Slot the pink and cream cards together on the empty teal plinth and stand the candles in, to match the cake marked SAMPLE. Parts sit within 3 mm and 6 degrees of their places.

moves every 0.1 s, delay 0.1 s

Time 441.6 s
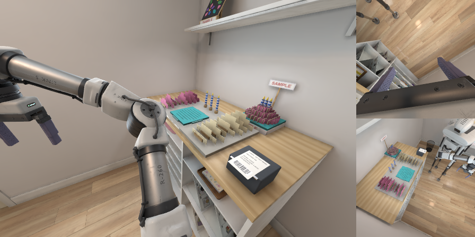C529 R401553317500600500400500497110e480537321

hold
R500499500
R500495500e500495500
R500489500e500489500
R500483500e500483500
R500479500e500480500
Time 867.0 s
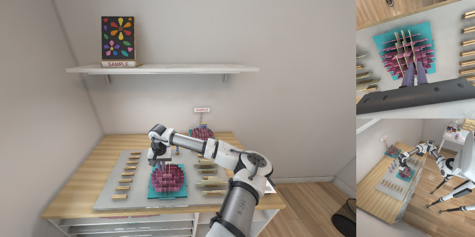C529 R481632356500600500400500498012e561578314

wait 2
R501495500
R505489499500502500500
R517487498500508500500
R531489496500515500500
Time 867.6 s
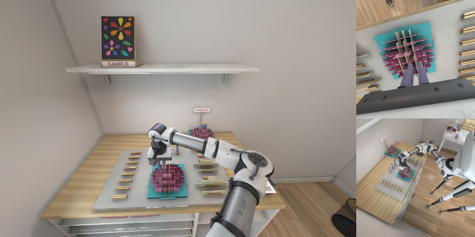C529 R482630355500600500400500499012e561577313

R543492494500524500500
R548494493500531500500
R548496494500534500500e528500465
R546498494500535499500e524501467
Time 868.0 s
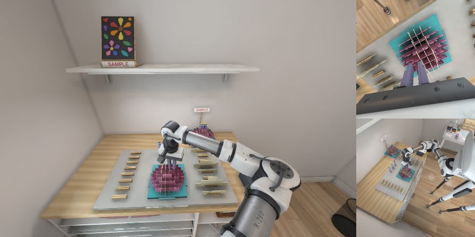C529 R498626353500600501405500530012e572575302

R544499494500536499500
R543500494500536500500
R543501494499535500500
R543501494499535500500
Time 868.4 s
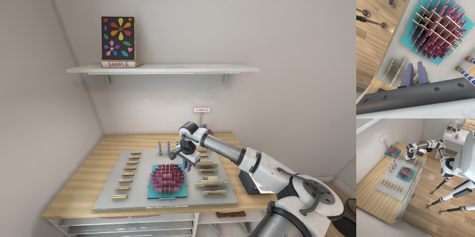C529 R517626350501600501432500573012e581575288

R546503494500535499500
R548505494500534499500
R546509494500529500500
R540512495500522500500
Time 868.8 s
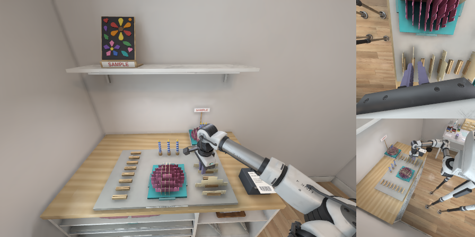C529 R536627348501600500476501597012e587575274

R526514496500512500500
R513512498500505500500
R504507500
hold
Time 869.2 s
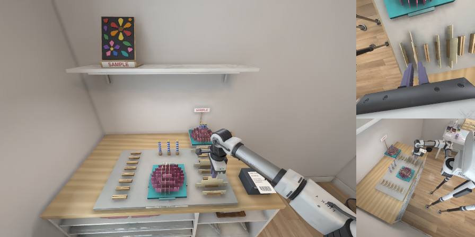C529 R548632346500600500497500600012e589577266

hold
hold
R501504500
R501508501
R501510501
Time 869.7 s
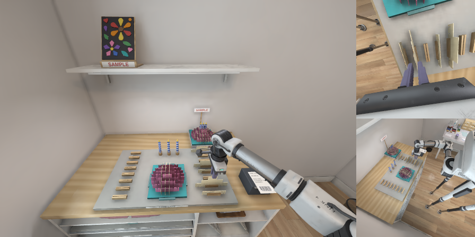C529 R548633346500600500497500600012e589578266

R500509500
R500506500
hold
hold
